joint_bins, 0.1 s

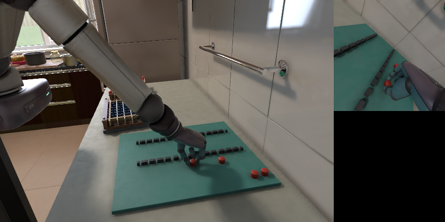R joints 41 66 29 93 19 -8 -60, 615 -124 28, 3 0 -100, 100 9 3, 6, tips 15 33 124, 16 63 125, 7 44 70, -9 40 63, -19 37 58. Torso joints 740. Base. Camera 490 -651 437, 10 91 -40, 99 -13 -6

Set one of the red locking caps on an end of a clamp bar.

127 122 127 130 130 131 130 0 128 128 128 128 128 128 128 128 128 128 128 128 128 128 128 128 128 128 128
